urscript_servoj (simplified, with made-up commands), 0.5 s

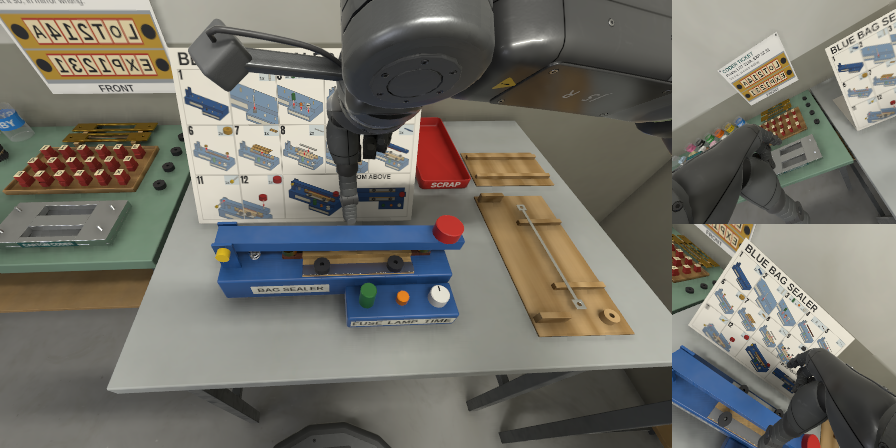R joints 118 26 -76 118 -102 103 -91, 435 -38 210, 0 0 -100, 100 0 0, 72, tips 15 -12 123, 15 105 124, 6 44 75, -10 40 66, -21 39 60. L joints 36 105 3 109 103 -76 30, 416 430 258, 1 -14 -99, -99 -12 0, 71, tips 15 12 123, 15 -104 124, 6 -44 75, -10 -40 66, -22 -39 60. Torso joints 172. Base. Head -4 40. Camera 166 -4 447, 64 -6 -77, -7 -100 1
right: servoj([2.0656, 0.4549, -1.3201, 2.0675, -1.7877, 1.7962, -1.5911])
right: rq_move(64)
right: set_thumb([0.015, -0.012, 0.123])
right: set_index([0.015, 0.105, 0.124])
right: set_middle([0.006, 0.044, 0.075])
right: set_ring([-0.010, 0.040, 0.066])
right: set_little([-0.021, 0.039, 0.060])
left: servoj([0.6260, 1.8343, 0.0604, 1.9079, 1.7984, -1.3317, 0.5244])
left: rq_move(66)
left: set_thumb([0.015, 0.012, 0.123])
left: set_index([0.015, -0.104, 0.124])
left: set_middle([0.006, -0.044, 0.075])
left: set_ring([-0.010, -0.040, 0.066])
left: set_little([-0.022, -0.039, 0.060])
set_torso([0.172])
set_base([0.000, 0.000, 0.0000])
set_head([-0.0708, 0.6987])

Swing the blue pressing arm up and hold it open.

right: servoj([2.0668, 0.4545, -1.3195, 2.0675, -1.7871, 1.7973, -1.5910])
right: rq_move(63)
right: set_index([0.015, 0.106, 0.124])
right: set_ring([-0.010, 0.041, 0.067])
left: servoj([1.0007, 1.7045, -0.2665, 1.9486, 1.7618, -1.3914, 0.5920])
left: set_index([0.015, -0.106, 0.124])
left: set_little([-0.021, -0.039, 0.060])
set_base([0.000, 0.000, -0.0001])
